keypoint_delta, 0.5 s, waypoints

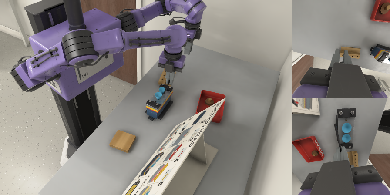R 108 671 749, 0 100 0, -93 0 36, 4. L 205 661 951, 0 100 0, -41 0 -91, 15. Base. Camera 808, 1 72 69, 100 -1 0

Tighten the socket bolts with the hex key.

R502505499495500503503500498 L500500501501500498500500499 B500500500
